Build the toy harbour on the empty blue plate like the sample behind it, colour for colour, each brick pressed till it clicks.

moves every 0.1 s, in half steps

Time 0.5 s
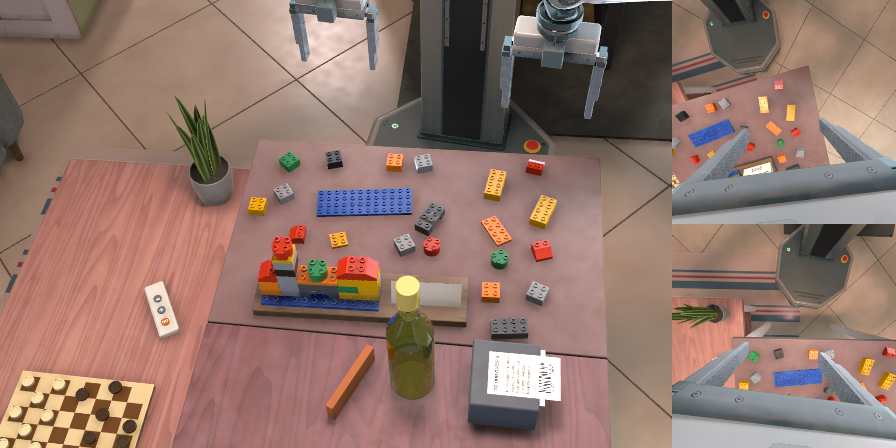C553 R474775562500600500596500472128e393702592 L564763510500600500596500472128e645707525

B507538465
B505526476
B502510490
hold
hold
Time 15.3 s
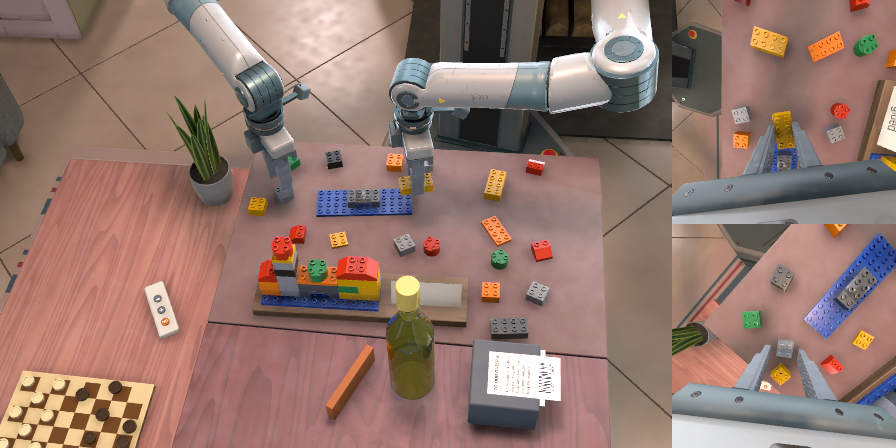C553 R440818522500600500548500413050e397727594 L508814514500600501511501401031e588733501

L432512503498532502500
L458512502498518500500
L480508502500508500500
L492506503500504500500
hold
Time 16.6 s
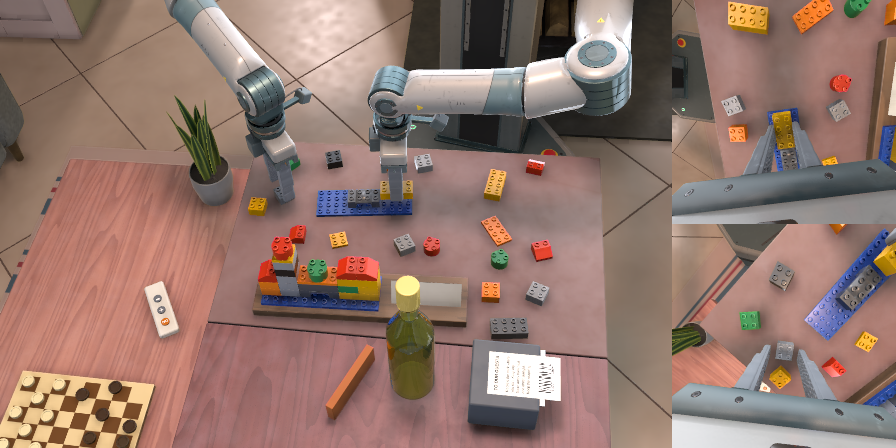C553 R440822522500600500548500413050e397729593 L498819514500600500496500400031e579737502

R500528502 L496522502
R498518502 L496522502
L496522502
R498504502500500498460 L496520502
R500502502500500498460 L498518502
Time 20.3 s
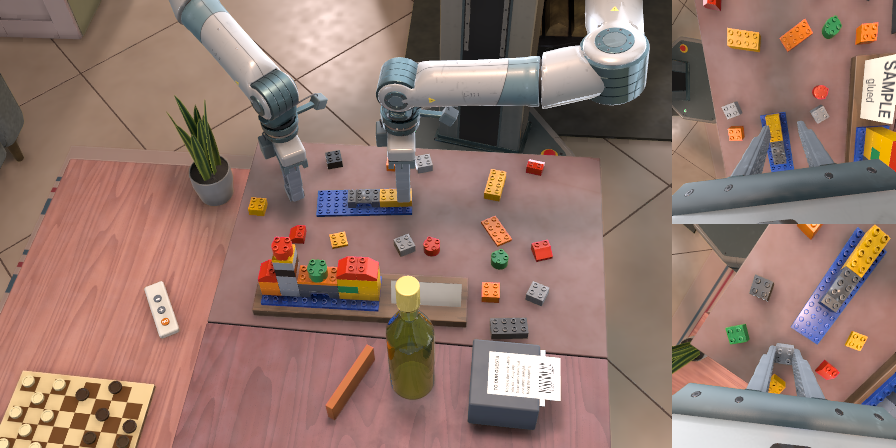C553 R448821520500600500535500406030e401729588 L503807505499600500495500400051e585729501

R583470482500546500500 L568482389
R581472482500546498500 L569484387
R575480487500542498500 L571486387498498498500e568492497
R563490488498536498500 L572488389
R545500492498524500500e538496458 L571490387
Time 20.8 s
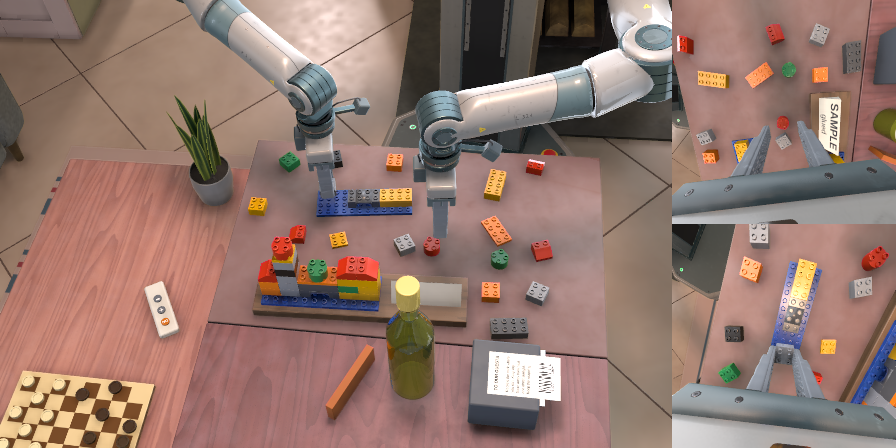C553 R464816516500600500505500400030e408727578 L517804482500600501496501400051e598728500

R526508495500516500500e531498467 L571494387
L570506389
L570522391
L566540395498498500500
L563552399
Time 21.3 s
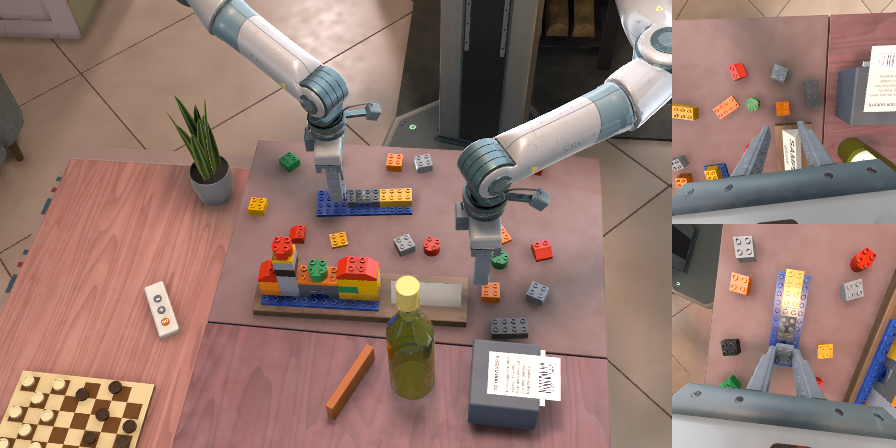C553 R469816515500600500495500400030e411726576 L534806454500600501497501400051e603730500

L556560410
L547562425
L533552449
L519538470
L509520487
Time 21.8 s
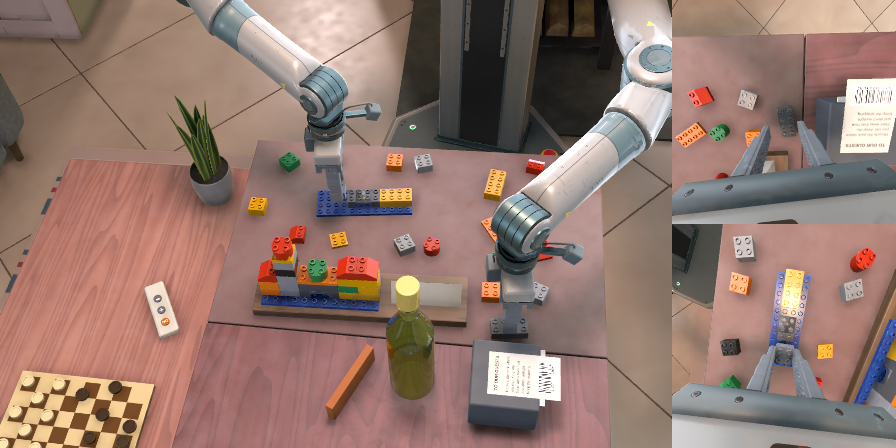C553 R469816515500600500495500400030e411726576 L544817439500600501497501400051e601738500

hold
hold
L498500502
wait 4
R500502504
hold
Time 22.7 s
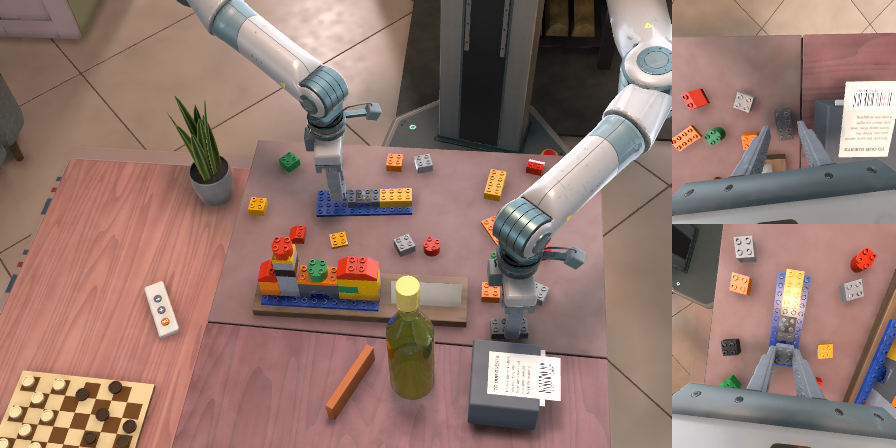C553 R469816515500600500495500400030e411726576 L544818438500600500497500400051e600738500

hold
hold
R500512504 L498514504
R500524504 L498530502e494518503
R502532504 L498540502e488522501
R502534502 L498538502
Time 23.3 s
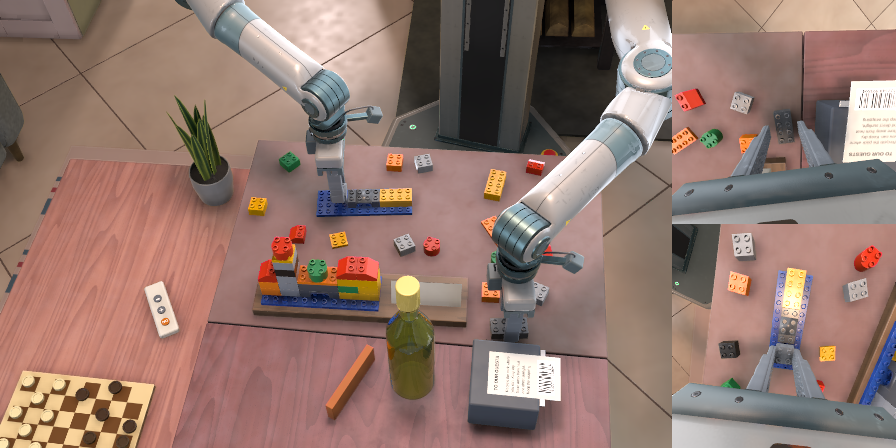C553 R469820515500600500495500400030e411728575 L544822438500600500497500400051e599740500

R502528502498500500500 L498528504
R500522502 L500520504
R500518502 L500510504
R498518502 L500504504500500500460
R498520504 L500500502500500500460
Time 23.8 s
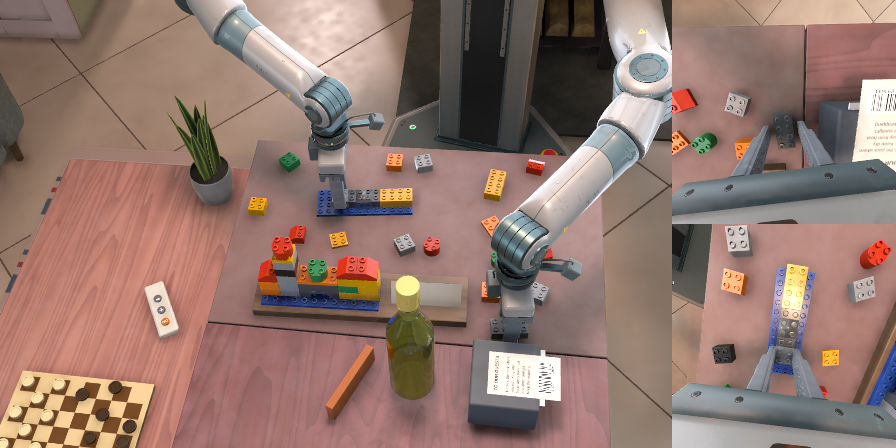C553 R470823515500600500495500400030e411731575 L544827438500600500497500400051e598742501

R498522504 L498500502500500500461
L498500502
hold
hold
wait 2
R498508504
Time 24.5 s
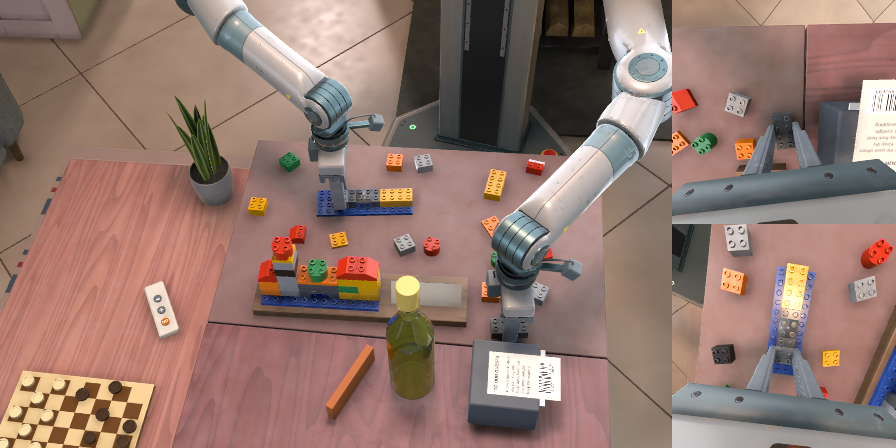C553 R470824515500600500495500400030e411731575 L544827438500600500497500400031e598742501

R498496504
hold
R498500502500500500510
R498500502500500500506
R498502502
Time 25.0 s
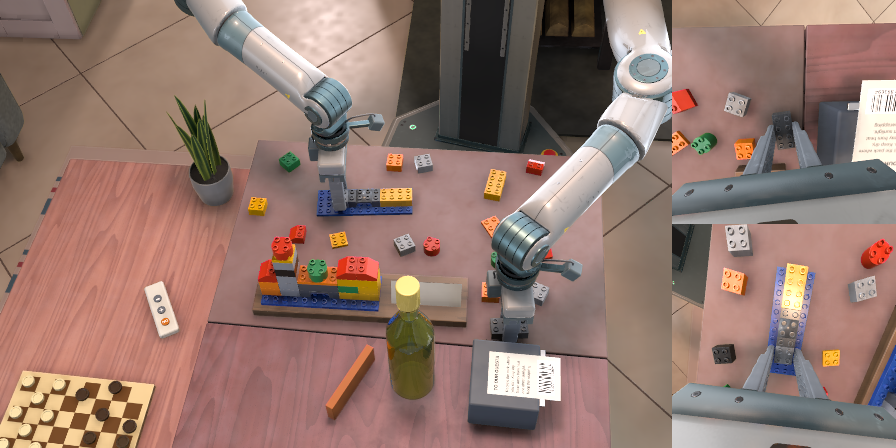C553 R470824515500600500495500400036e411731575 L544827438500600500497500400031e598742501

hold
R498500502500500500514
R500490502
R498480502500498500500 L498498504
R496464504500488500500 L497490506
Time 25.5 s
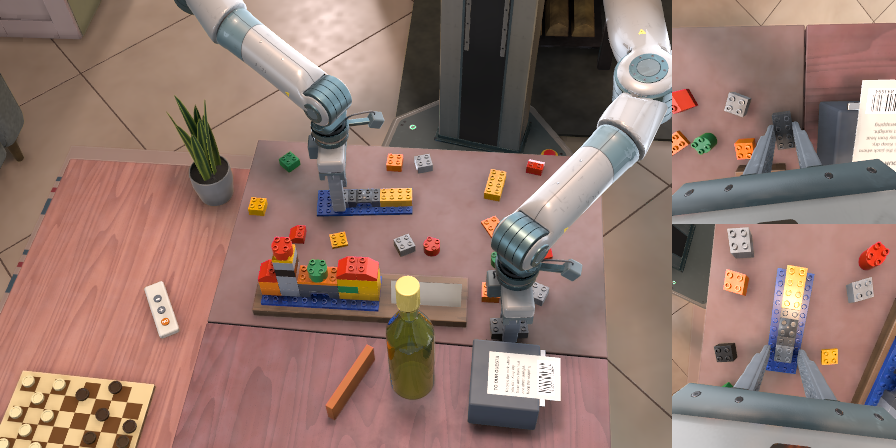C553 R470822515500600500496500400050e411730575 L544826438500600500497500400031e598742501

R493456507500476500500 L493476511
R487458511500456500500e504470498 L486450519
R479466514500438500500e500474502 L477426530
R475478516500424500500e493484509 L468404541
R474488519500416500500e495490507 L461392550
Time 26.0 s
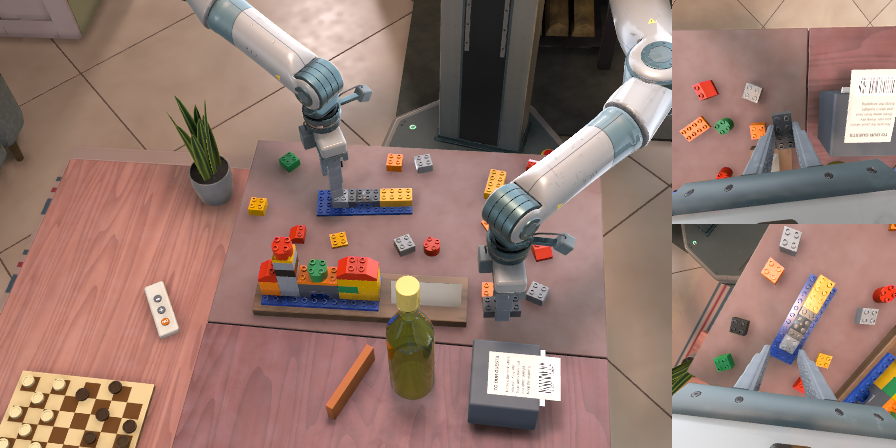C553 R467814517500600500531500405050e408725578 L540815442500600500497500400031e601736500

R474494519500412500500 L452402561
R472496519500412500500 L445424572
R474494519500412500500 L434456583e490478499
R472494519500412500500 L425482592e482486500
R472494519500410500500 L417508600
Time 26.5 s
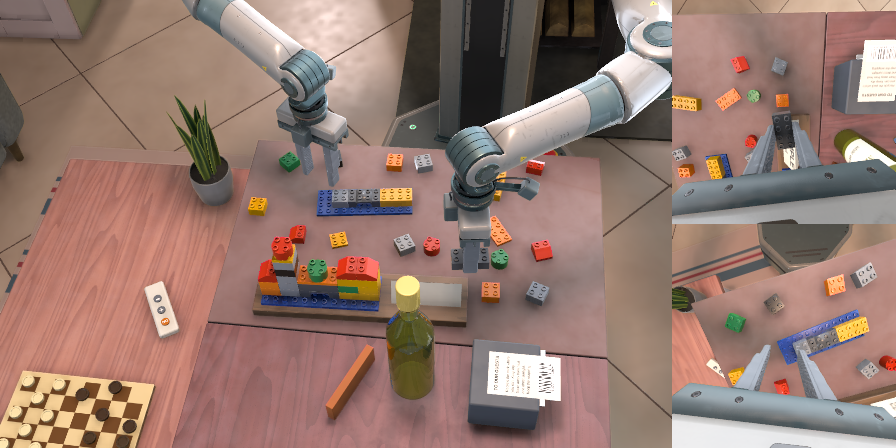C553 R461812521500600500587499451050e404724584 L526800460500600500497500400031e600726500

R472496519502410500500e496496504 L414520605
R474494519500410500500e497490506 L414524607502502500500
R474494519500410500500 L414526607
R474496519500410500500 L414530607
R474492519500410500500 L412528605
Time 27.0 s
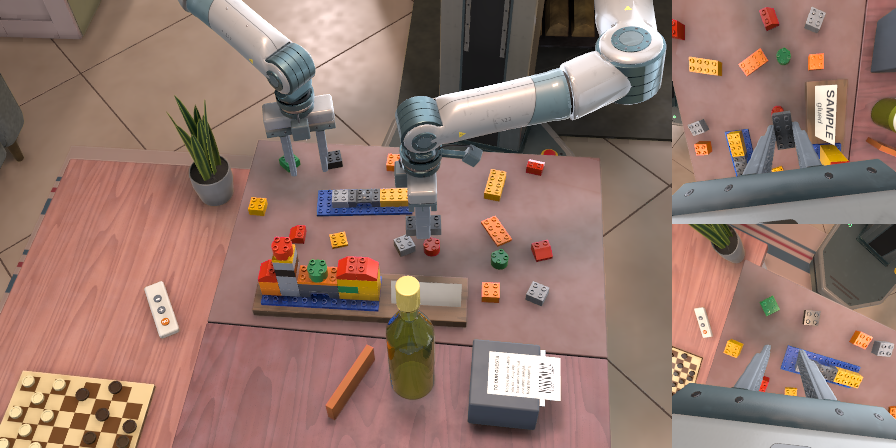C553 R455810525501600500598499518050e400724589 L507805483500600500497500400031e589729501

R474494519500412500500 L414528605e444516507
R472496519500412500500 L414530605e439514510
R472494519500410500500 L414528605
R472496519500410500500 L418532602500502500500
R474494519500410500500e497492506 L425532592
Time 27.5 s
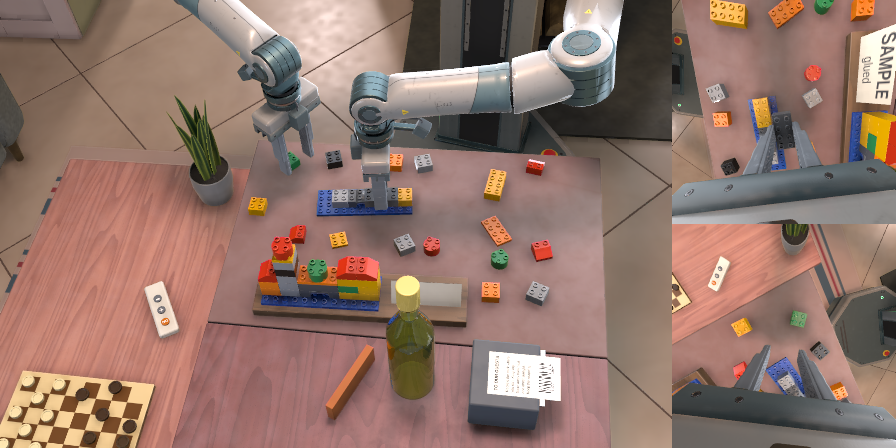C553 R449809528501600500565499576050e397724595 L489812505500600500496500400031e572732504

R476496518500414500500e498490504 L437534576
R477500516500422500500 L457530554
R479506514500434500500 L475524533
R485510510500454500500 L487514515
R491512507500472500500
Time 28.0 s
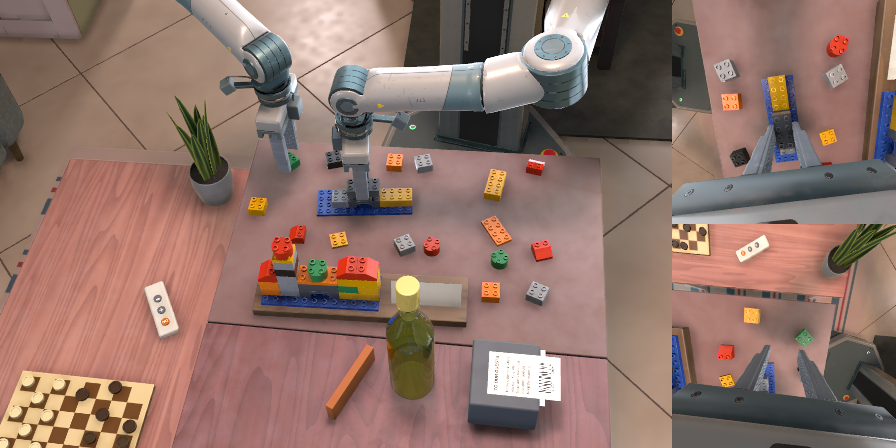C553 R445809531500600501522499598050e394724599 L481817514500600500496500400031e563736507

hold
hold
hold
R498502502
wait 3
L500506502
L500512502
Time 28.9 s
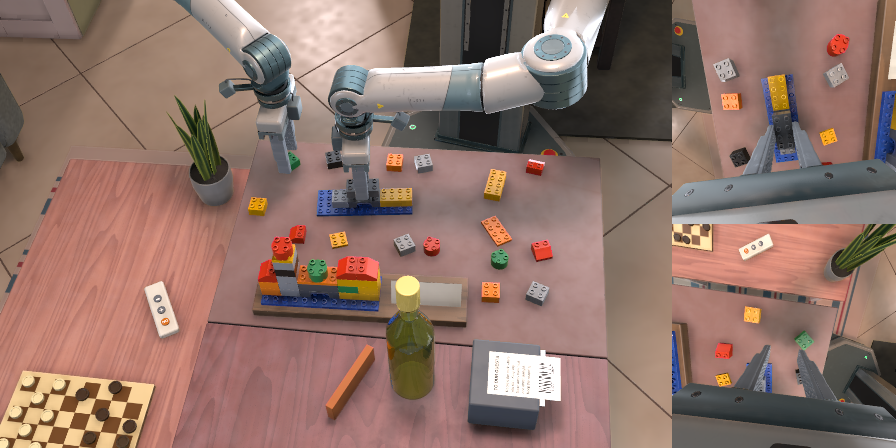C553 R445810531500600501516499599050e394724599 L481817515500600500496500400031e562736507

L498518502
L498520502
L498520504
L500520504
L500524504
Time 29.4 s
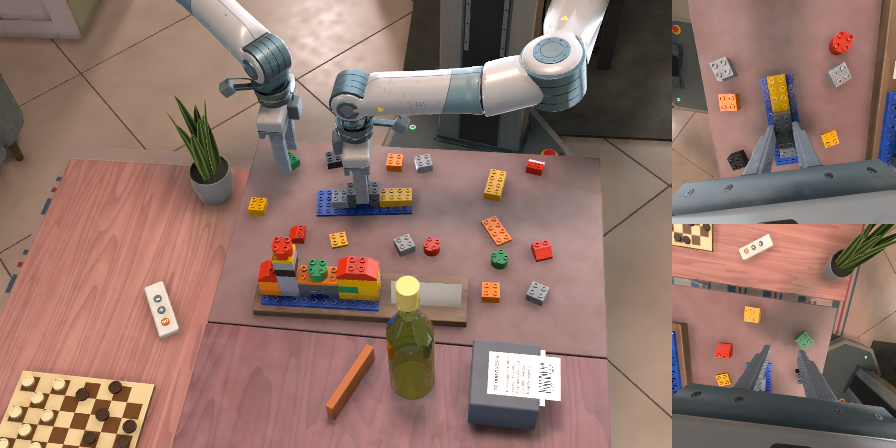C553 R445810531500600501516499599050e394724599 L481819515500600500496500400031e562738508

L500530504
hold
hold
L500508504
L500494502
hold
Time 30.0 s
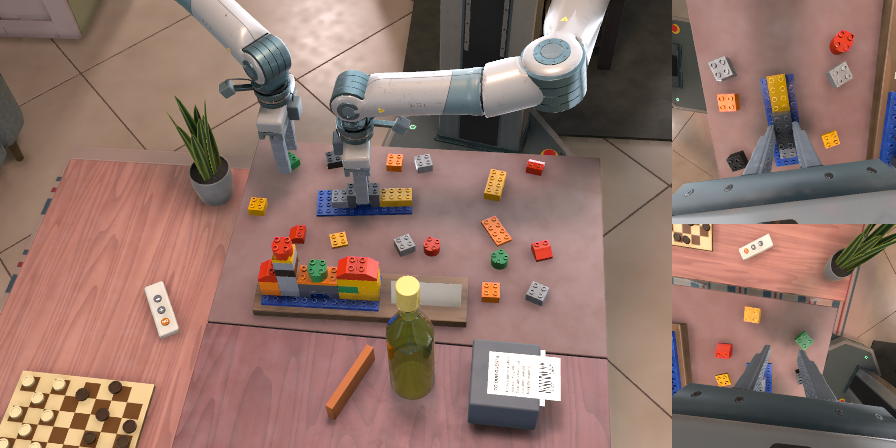C553 R445810531500600501517499599050e394725599 L481820515500600500496500400031e563739507

L498498502500500500510
L498500504500500500506
L498502504
hold
L498500502500500500513
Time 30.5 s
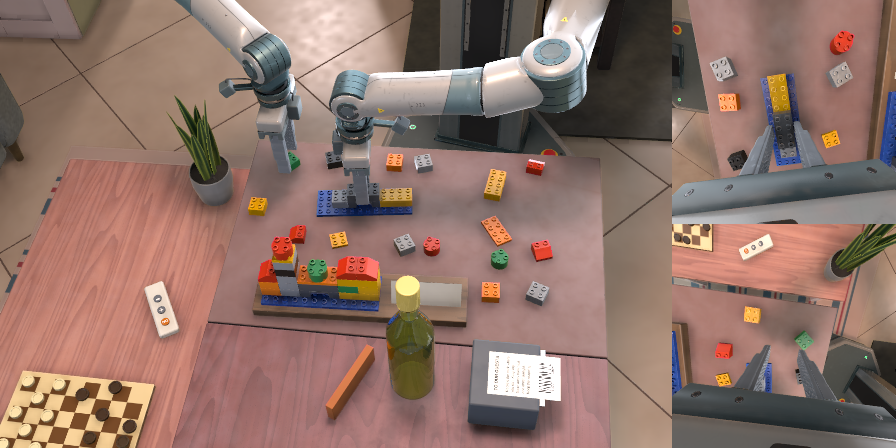C553 R445810531500600501517499599050e394724599 L481820515500600500496500400037e562739507

L500490502
L500476502498502500500
L506456499498504500500e523468490
R500502502e508496483 L516440496500508500500e531460485
R506500503 L537440488500520500500e552462481
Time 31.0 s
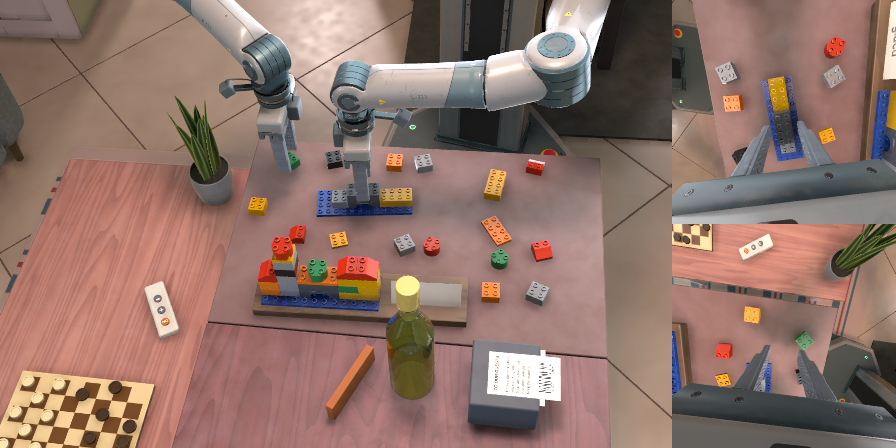C553 R445810531500600501516499599050e394725599 L482813514500600500493500400050e564734507

R518496504 L562454480500532500500e578472474
R541500508 L592484471500546500500e606486472
R565502512 L611504463500556500500
R594508515498498500500 L623516460500562498500
R614512519 L626520458500564498500
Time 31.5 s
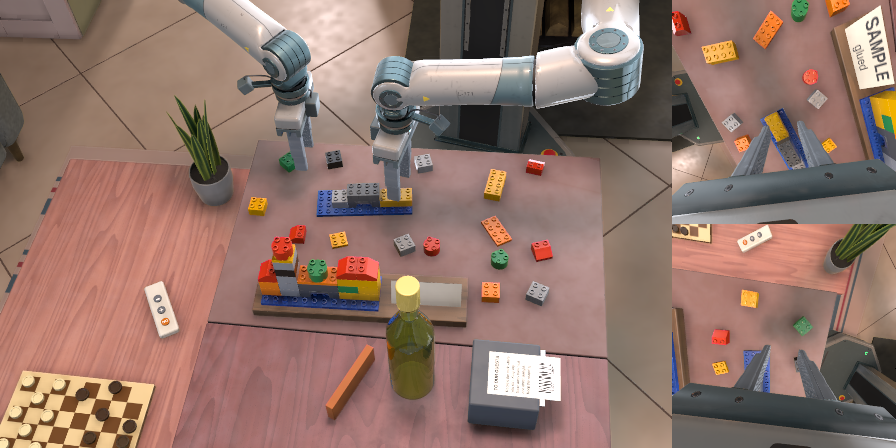C553 R455810533500600500516500599050e397724594 L502809507499600500460499408050e584730501

R625518522e562502412 L629522459500564498500
R627520522500500500500 L629524459500564498500
R627522522 L627522460500566498500e639506505
R625522520 L623522460500564500500e632504511
R612524519 L609524463500558500500
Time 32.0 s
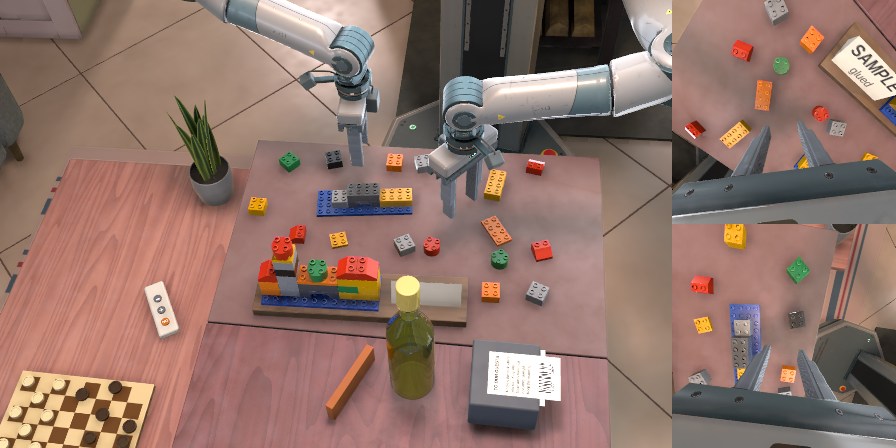C553 R483814536499600500516500599050e410726577 L530813497499600500421499439050e612732500

R594524517 L592526471500548498500
R563522512 L565524482500534498500
R537520508 L539520490500520498500
R517512506 L518512496
hold
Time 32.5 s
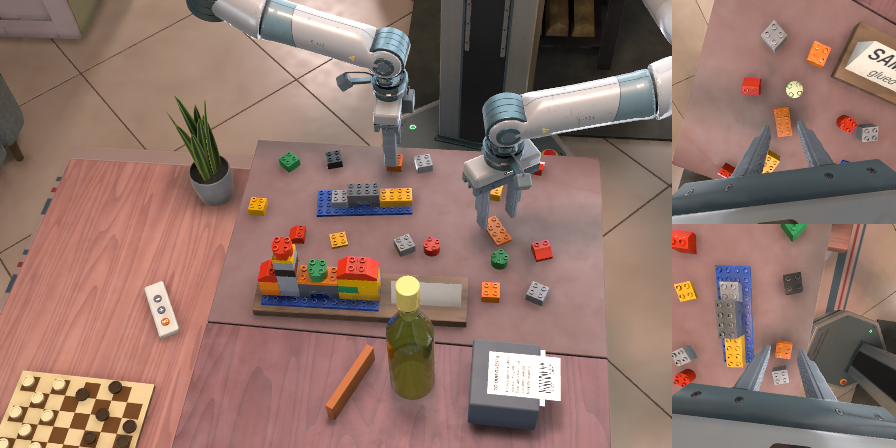C553 R497818538499600500516500599050e419729568 L544818493500600500408500460050e625734503

hold
L498502502500500500500
hold
R498504500
R498516500 L498500502
R498528500
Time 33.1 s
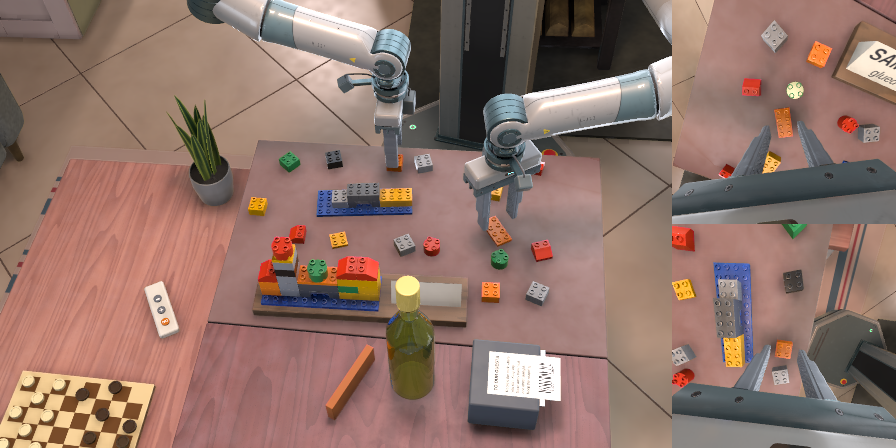C553 R498820538500600500516500599050e419730568 L545818492500600500408500460050e625734503

R500536502
R498536502
R498528502
R498518502
hold
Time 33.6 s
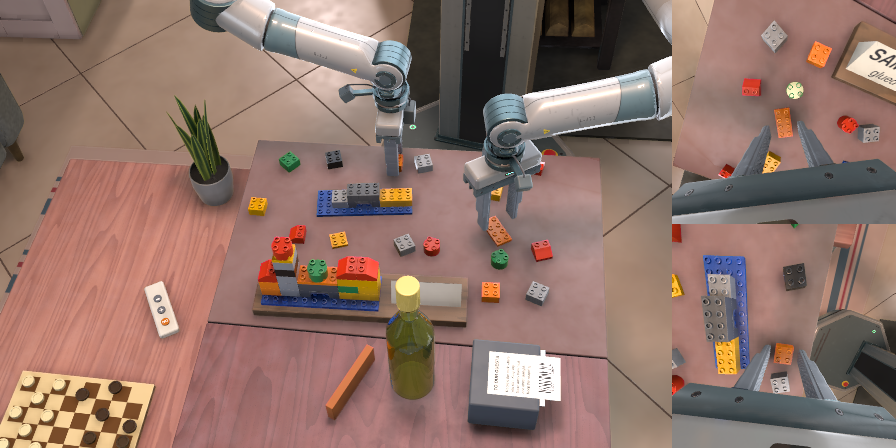C553 R498825538500600500516500599050e419734567 L545818492500600500408500460050e625734503

hold
hold
R498502502500502500460
R498502502500502500460
R498502502500500500464
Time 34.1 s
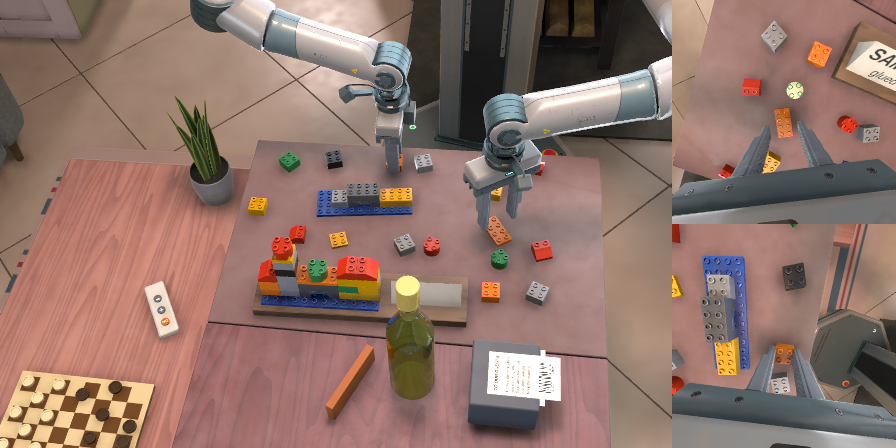C553 R498826538500600500516500599030e419735567 L545818492500600500408500460050e625734503

hold
R496496498
R489488495
R472474485500498500500
R449460473500496500500e485464512 Le512502503
R426448459500494500500e474454523
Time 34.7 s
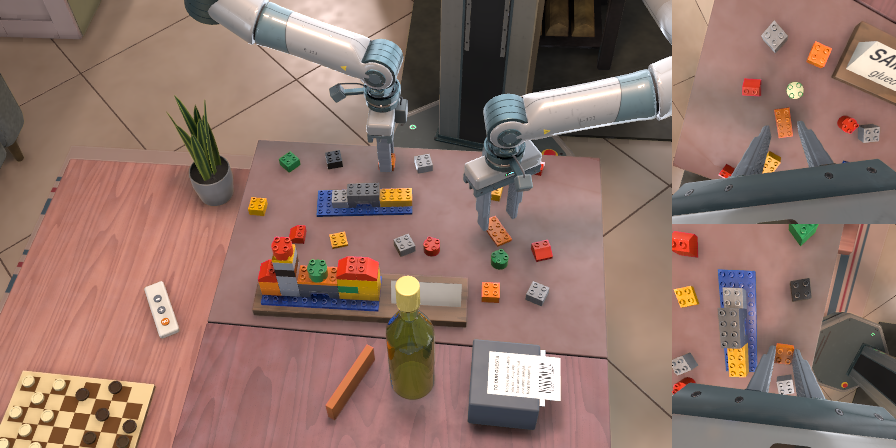C553 R492821535500600501515499599030e417731569 L545818492500600500408500460050e625734503

R408444447500492500500
R398450440500490500500
R391466434498490500500
R393484436498490500500
R404508443498492500500
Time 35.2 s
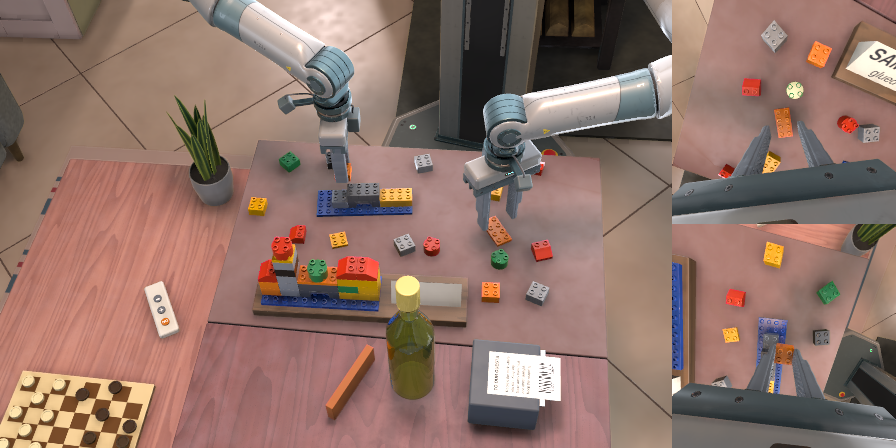C553 R472812522500600501508499600030e408725578 L545818492500600500408500460050e625733503

R423522457498492500500
R449528473
R472522485
hold
R496506500500500502500
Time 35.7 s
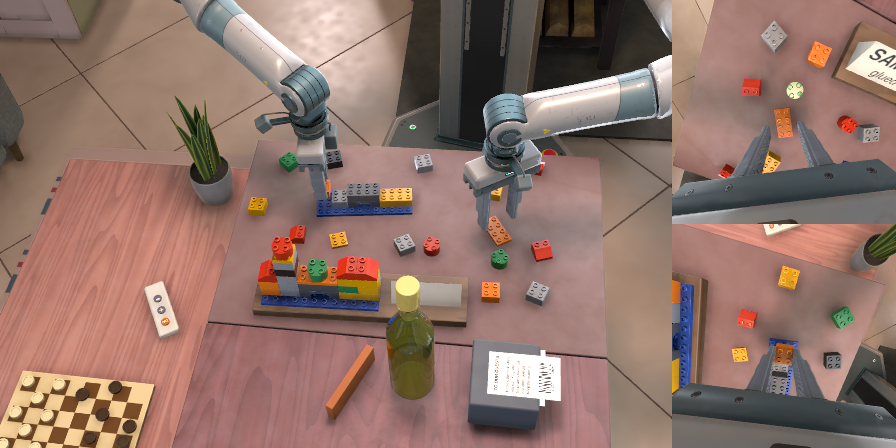C553 R461816516500600500505500600030e406728581 L545818492500600500408500460050e625733503

hold
hold
hold
R500510500 L498516502
R500516500500498500500 L500532502
R500522500 L500544502
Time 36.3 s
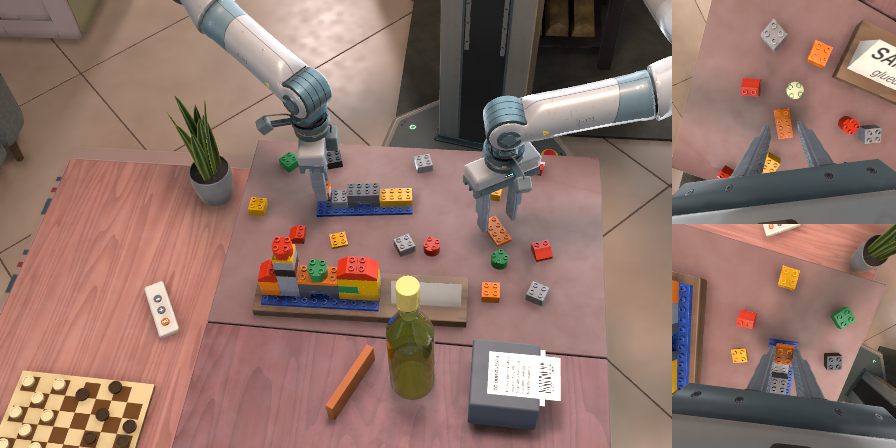C553 R461817516500600500505500600030e407729580 L545820492500600500408500460050e625734503

R500524500 L500542500
R500524502 L498532500
R502522504 L498522502
R502520504
R500518502 L500504502500502500460
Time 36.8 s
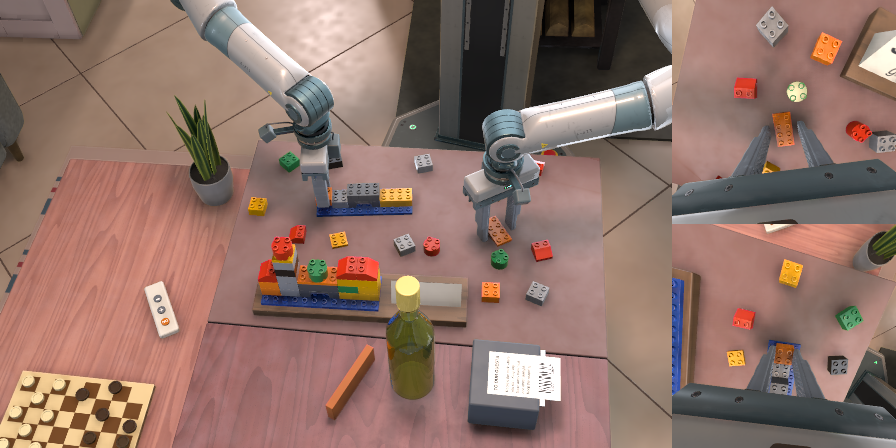C553 R462822515499600501504499600030e407732579 L545827492500600500408500460050e624738503

R498518502 L500502502500502500460
R498518502 L498500502500500500465
R498520502
R496522504
R496520504 L498502502
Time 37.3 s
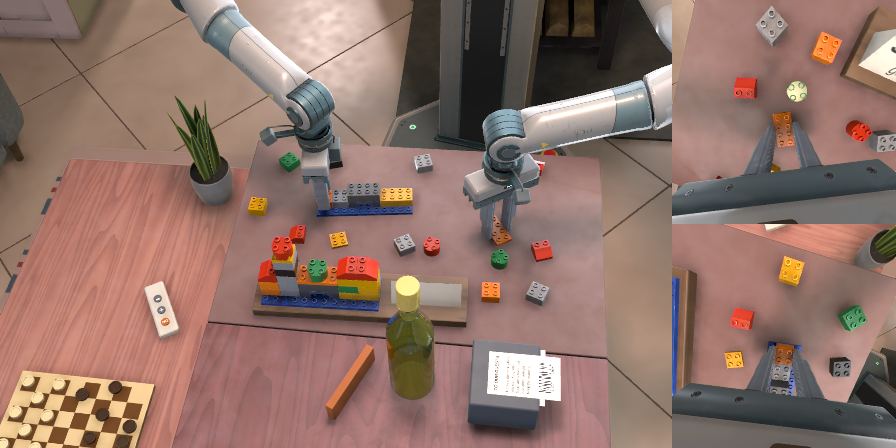C553 R462824515499600500504500600030e408733579 L545827492500600500408500461031e624738503

hold
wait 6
L498502500
hold
hold
R498508504 L498502500
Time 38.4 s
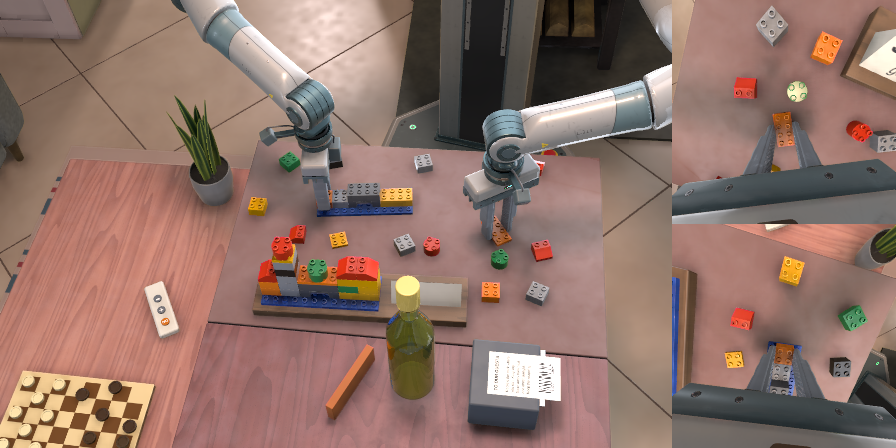C553 R462824515500600500504500600030e408733579 L545827492500600500408500461031e624738503

R498496502
hold
R498500502500500498510
R500500502500500498506
R498500504500500500510
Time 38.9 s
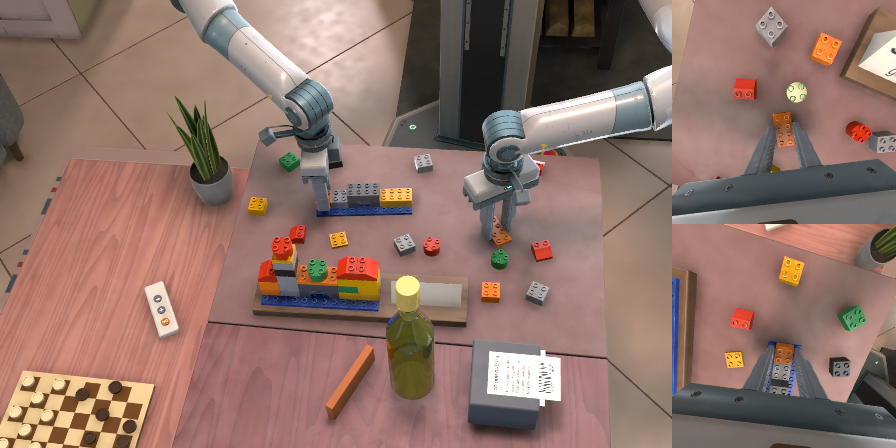C553 R462824515500600500504499600036e407733579 L545827492500600500408500461031e624738503

R498490502 L492496505500496500500
R498478504 L481490510500490500500
R493456511498494500500e502470496 L456478518500478500500
R484444522498486498500e493460509 L430470527500466500500e481496494
R468450545500468498500 L403466536500454500500e422490487
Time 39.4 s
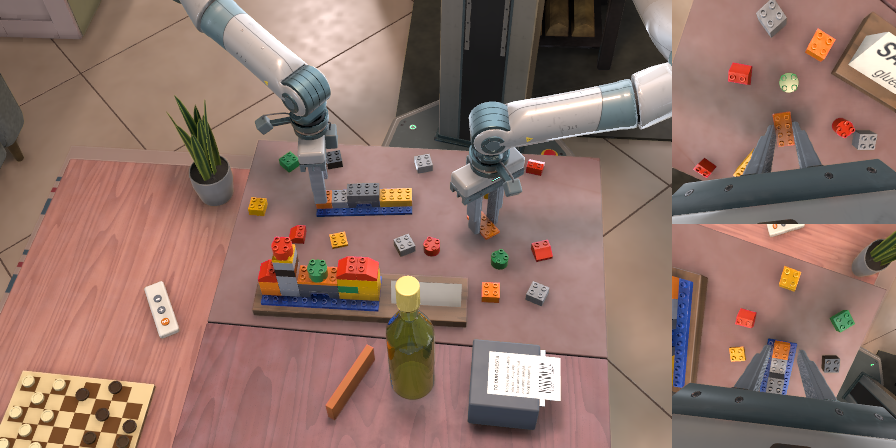C553 R460816517500600500498500600050e406729581 L536823495499600500415499447031e619737502

R454466569502450500500 L385466541500444498500
R438488590500432500500 L374464544500438498500
R429510601500422500500 L372466547500436500500
R433522599500426500500 L374466546498436500500
R442528586502436500500 L374468544498436500500e394492508
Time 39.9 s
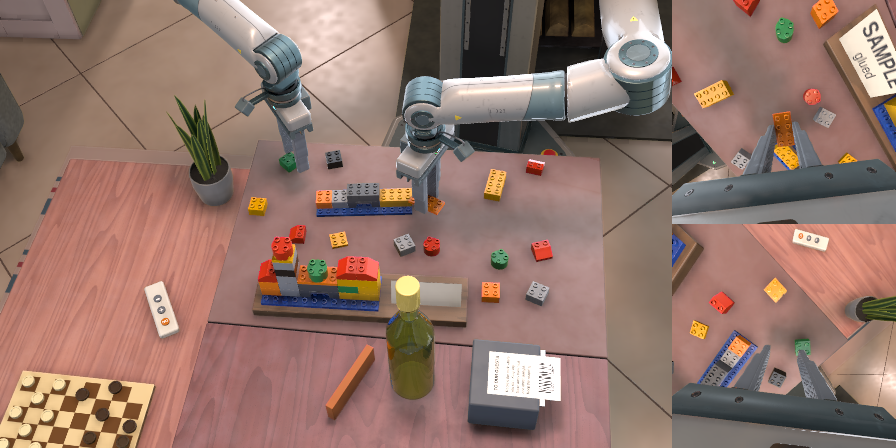C553 R447815537500600499449501586050e394727600 L509815505500600500448500414031e594735500

R460526562502454500500 L374472544500436500500e391490513
R474522539502470500500e492506519 L376476544500436502500e393492520
R488514519 L387488541500442502500e408498521
L405496535500452502500e422506522
L436508526500466500500
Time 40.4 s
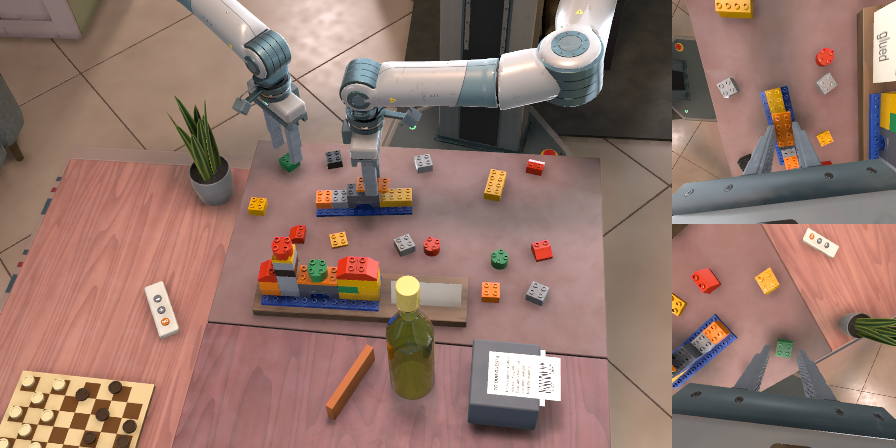C553 R443818543500600500435500576050e390728608 L485812513500600501490501401031e568733505

L459510516498480500500
hold
hold
L498502502500500502500
L498502502
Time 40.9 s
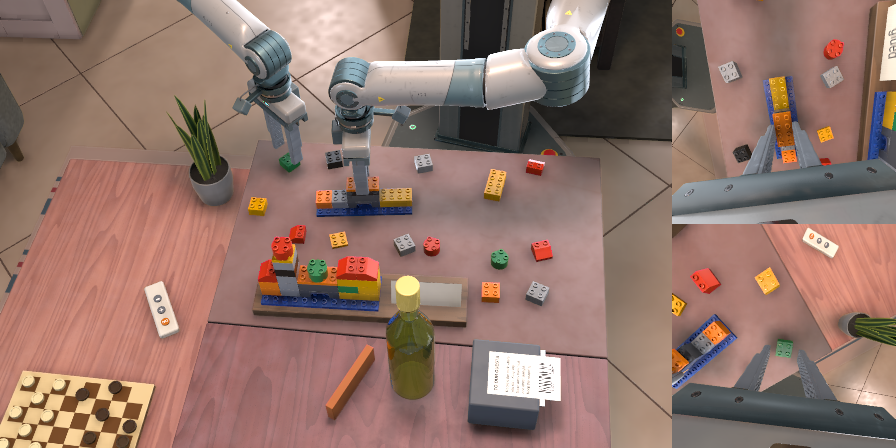C553 R443818543500600500435500576050e390728608 L482813514500600500496500400031e563735507

L498502502500500500500
R498504502 L498502502
R498518502 L498506502
R498532502 L498512502
R498540502 L498518502
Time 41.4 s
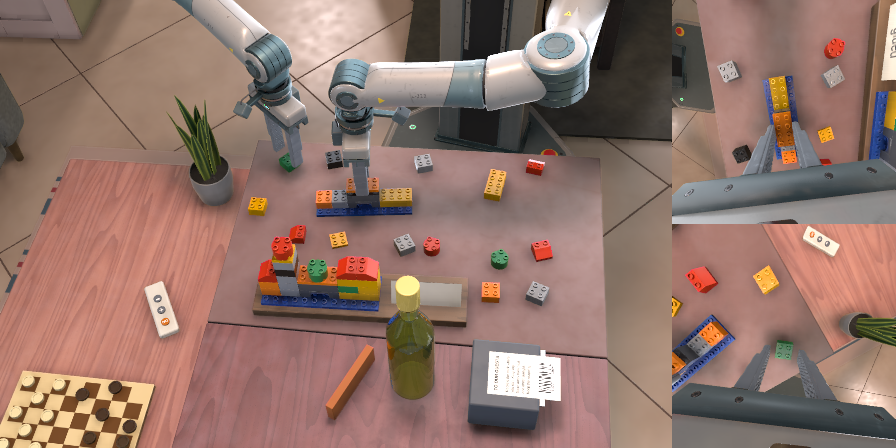C553 R443821543500600501435500576050e390730608 L481814515500600500496500400031e563735507

R498540502 L498520500
R498530502 L498522502
R498522502 L500522502
L500528502
L502532504
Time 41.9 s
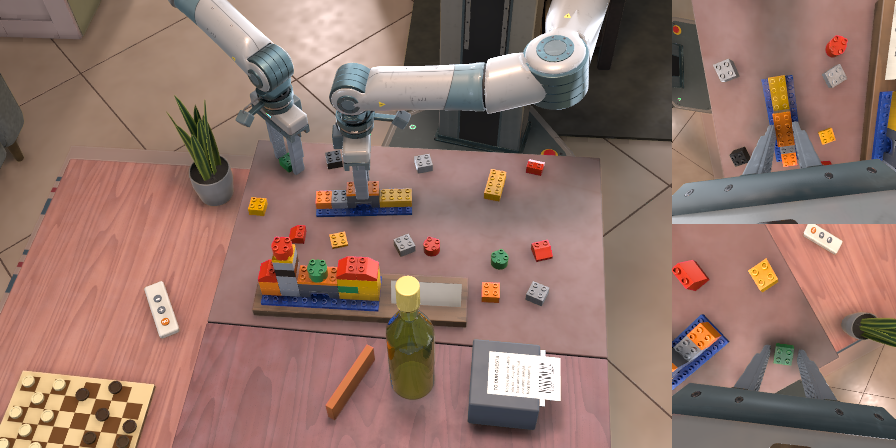C553 R443826543500600500435500576050e390733607 L481816514499600499496499400031e563737507

L502528504
R498502500500500500460
R498502500500500500460
R498502500500500500460
R498502500500500500490
R498502500500500500490
R498502500500500500490
hold
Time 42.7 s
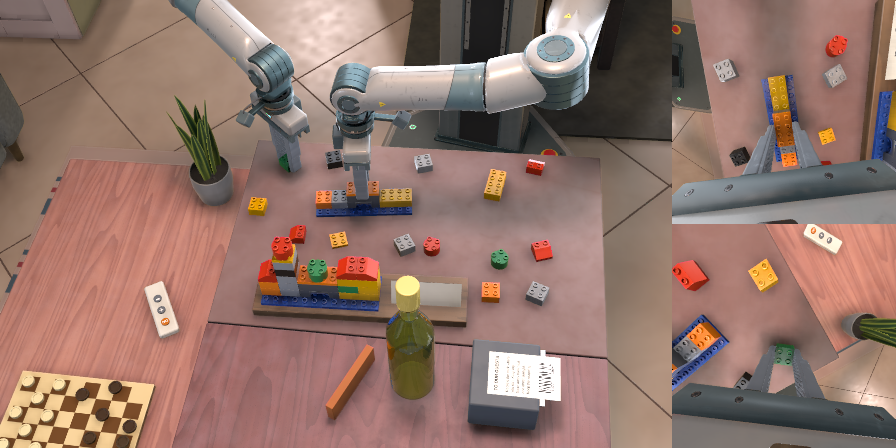C553 R443827543499600500435499576031e390733607 L481816514499600499496499400031e563737507

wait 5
L500510502
L500496502
R498502500
L500500502502498498510
L498500504500500500506
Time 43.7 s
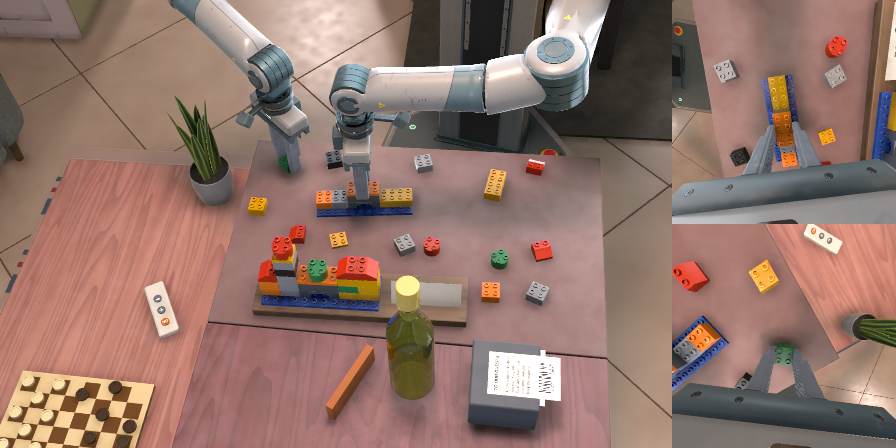C553 R443827543500600501435499576031e390733607 L482816514500600500496500400039e563737507

L498502504500500500500
hold
L498500502500500500513
L498490502
R500502502 L502478500
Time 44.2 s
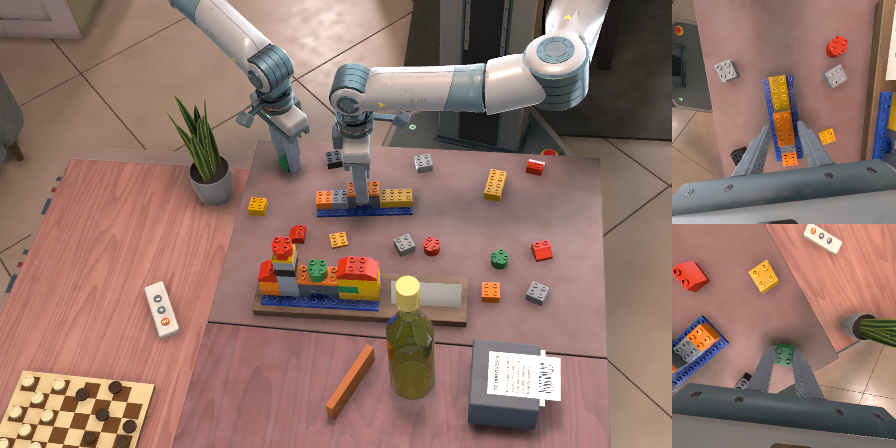C553 R443827543500600501435499576031e390733607 L481815514500600500496500400050e563737507

R506496499498502498500 L515464492500496500500e531472487
R514488495498506498500e512490475 L532460481500492500500
R532476483500514500500 L559468464500486500500
R553466471500522500500 L583484448500480500500
R576460458500530500500 L602504438500476498500
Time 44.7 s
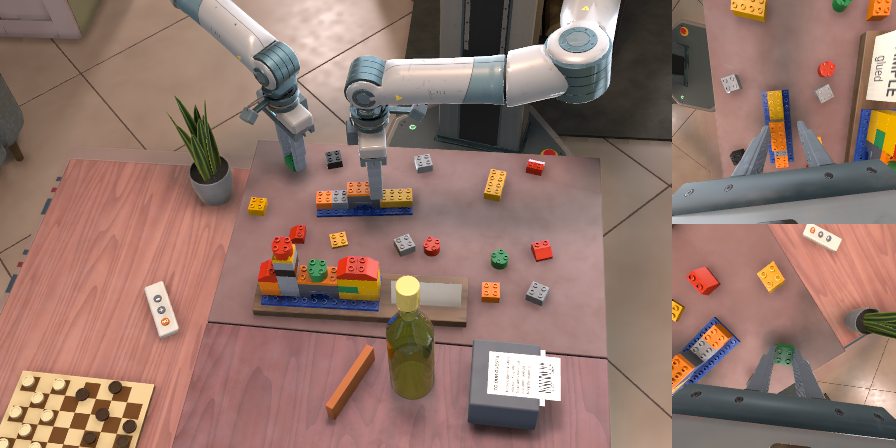C553 R448823540500600500441500581031e392731602 L490808509499600500503500400050e573731504

R590456451500538500500 L610514431500476498500
R599454446500542500500e568476393 L612518431500474498500
R601456446500542500500 L614518431500474500500
R603460444500542500500 L616518430500474500500
R603466444500542498500 L616518430500474500500e616506499
